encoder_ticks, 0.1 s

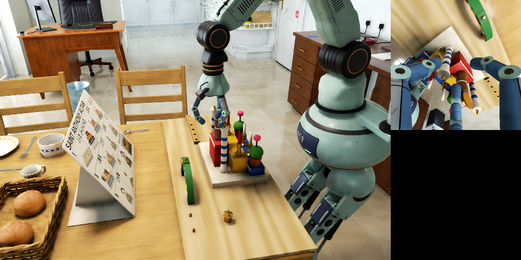R joints -10 18 109 -2 47 77, 436 79 239, -1 0 -100, 41 -91 -1, 50, tips 0 -33 146, 28 17 146, -28 17 146. Torso joints 284. Base. Camera 636 922 663, -15 -87 -47, -98 18 -2
1933,2253,3285,2030,2581,2922,50,0,-33,146,28,17,146,-28,17,146,284,0,0,2048

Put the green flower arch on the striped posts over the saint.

1932,2281,3251,2030,2584,2827,50,0,-33,146,28,17,146,-29,17,146,284,0,0,2048
